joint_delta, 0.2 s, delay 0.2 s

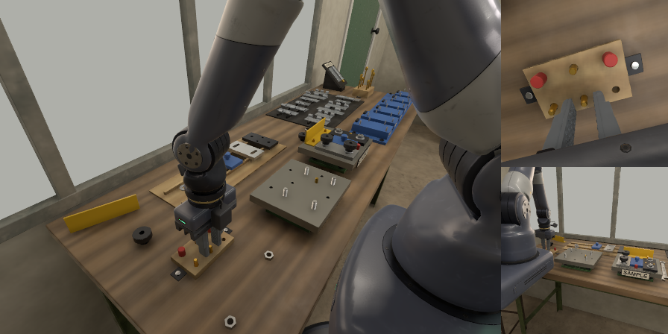R joints -17 48 106 1 25 17, 416 111 30, 0 1 -100, -2 -100 -1, 24. Torso joints 535. Base. Camera 157 352 438, 48 -69 -54, -81 -58 2

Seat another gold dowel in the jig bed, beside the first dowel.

R500510497500493500500
